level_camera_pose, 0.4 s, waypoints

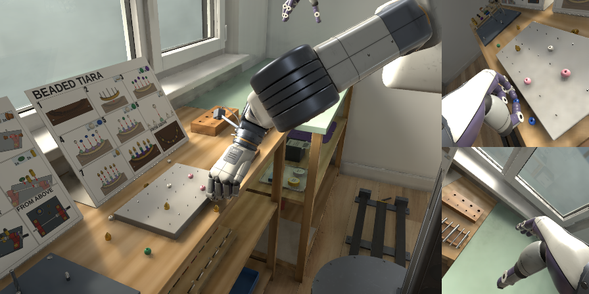R 280 119 1259, 0 100 0, -89 0 45, 96, tips 15 -12 123, 21 106 124, 4 106 125, -13 107 122, -28 104 102. L -2 472 685, -7 100 6, 60 0 80, 0, tips 18 -35 106, 19 -57 108, 7 -44 65, -10 -41 58, -22 -41 53. Base. Camera 475, 0 44 90, 100 1 0
R570530565500600500411500545096t500500500i500500500m500500500r500500500l500500500 L500618421493600506560500580000t500500500i500500500m500500500r500500500l500500500 B500500500

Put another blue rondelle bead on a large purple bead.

L499617421493600506560500580000t501497499i501504498m500500501
